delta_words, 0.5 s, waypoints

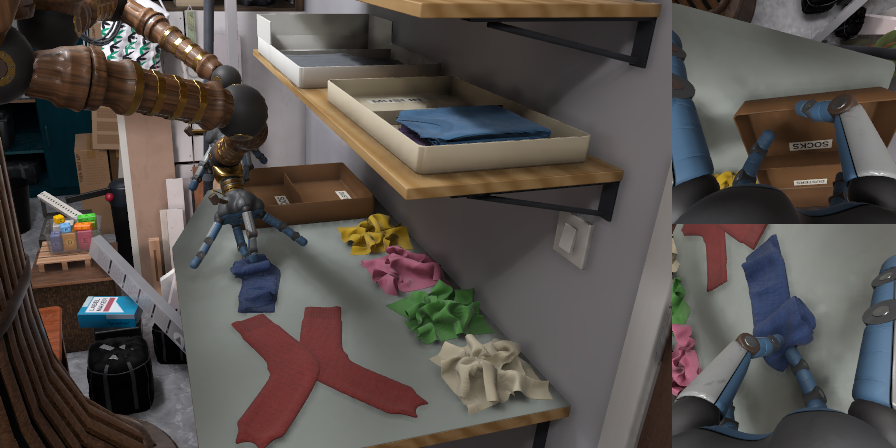R -191 725 1399, 31 74 -60, -34 67 66, 7, tips 0 -12 179, 143 0 161, 0 15 180, -146 0 157. L -288 629 1713, 0 100 0, -82 0 57, 50, tips 0 35 179, 146 0 158, 0 -35 179, -146 0 157. Camera 1552, 1 41 91, 100 -3 0

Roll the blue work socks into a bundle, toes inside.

R right 1 down 4 near 3 close 7t500522489i500500501m500470483r505500505 L right 0 open 1t500500500i500500501m500500500r500500500
